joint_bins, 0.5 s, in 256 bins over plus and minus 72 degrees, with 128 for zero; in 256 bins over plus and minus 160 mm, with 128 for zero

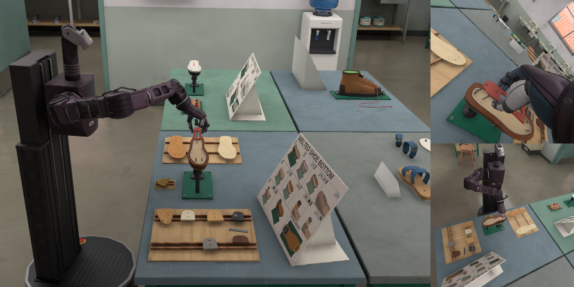R joints 109 30 -101 98 72 -68 66, 566 -35 206, 2 0 -100, 99 15 2, 26, tips 12 19 104, 20 57 106, 5 58 105, -8 36 49, -18 34 45. Torso joints 598. Base. Camera 867 -1817 970, -12 90 -41, 99 14 2

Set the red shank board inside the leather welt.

127 128 128 128 127 128 129 35 128 128 128 128 128 128 128 128 128 128 128 128 128 128 128 128 128 128 128
